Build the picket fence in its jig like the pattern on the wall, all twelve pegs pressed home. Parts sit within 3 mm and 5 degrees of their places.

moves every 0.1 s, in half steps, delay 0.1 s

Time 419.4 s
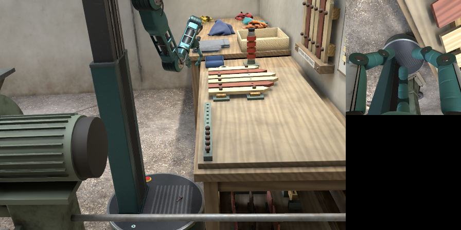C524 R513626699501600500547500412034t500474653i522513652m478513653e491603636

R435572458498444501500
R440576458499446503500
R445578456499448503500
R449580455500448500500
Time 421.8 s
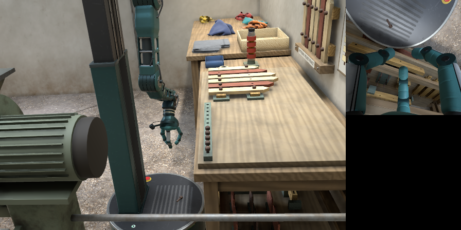C524 R481706622500600501511499599034t500474653i522513652m478513653e466608590

R511520449499458498500
R508516463499470498500
R504508482500484500500
hold
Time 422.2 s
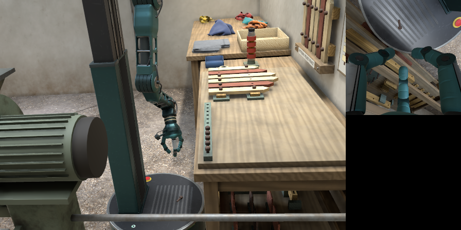C524 R483711611500600500480500598034t500474653i522513652m478513653e464607584

hold
hold
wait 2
R500502500
R500510500e502510499
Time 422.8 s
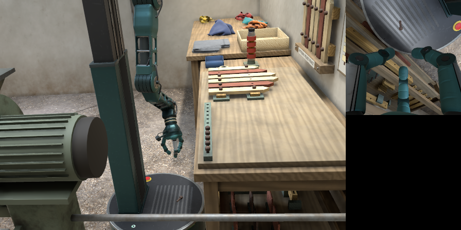C524 R483711610500600500477500597034t500474653i522513652m478513653e463606584

R500520500e502520499
R500528500e501530497
R500538500e502538499
R500546500e503544503
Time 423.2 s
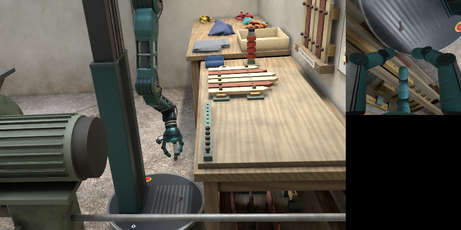C524 R483716610500600500477500597034t500474653i522513652m478513653e464610584

R501552502e503544507
R500550500e502544506
R500544500e502542499
R500540500e501542497
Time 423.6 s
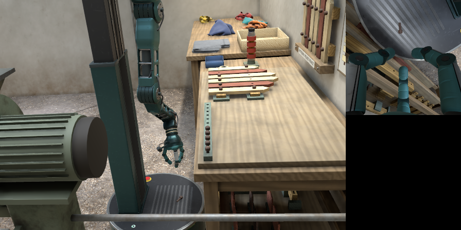C524 R483727611500600500478500597034t500474653i522513652m478513653e464620585

R500540500e499542498
R499542498e499542498
R500544500e500542500
R500540500e501542497
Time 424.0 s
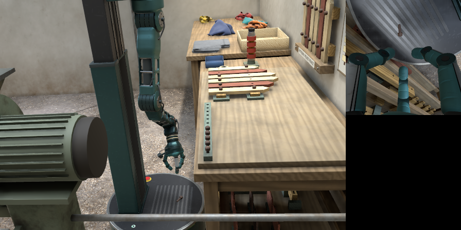C524 R483736610500600500478500597034t500474653i522513652m478513653e464629585

R500540500e501542497
R500542500e500542500
R500544500e501542502
R500540500e499540498
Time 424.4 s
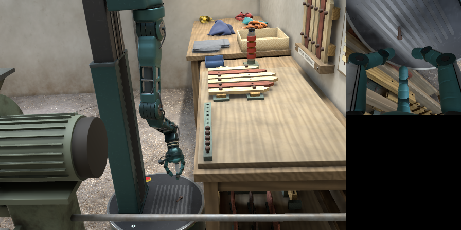C524 R483745611500600500478500597034t500474653i522513652m478513653e464638585

R500538500e501540497
R500542500e500540500
R500542500e500542500
R502542499e500542500
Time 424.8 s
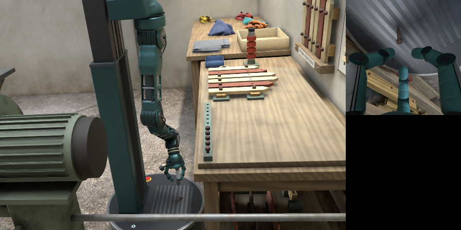C524 R483754610500600500478500597034t500474653i522513652m478513653e464647585

R500542500e500542500
R500540500e501542497
R500538500e500542496
R500532500e498540490
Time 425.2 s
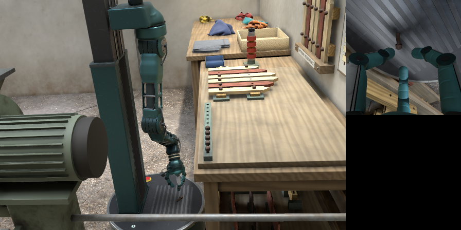C524 R483763610500600500478500597034t500474653i522513652m478513653e464656585

R500522500e498530490
R500512500e500516496
hold
hold
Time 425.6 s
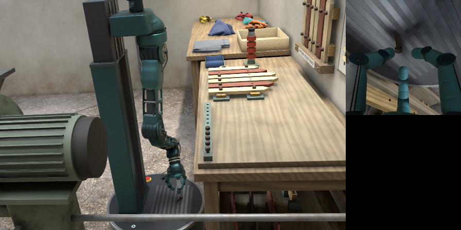C524 R483767610500600500477500597034t500474653i522513652m478513653e463663584

hold
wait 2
R513508495499492498500
R524516491499484498500
R518524496
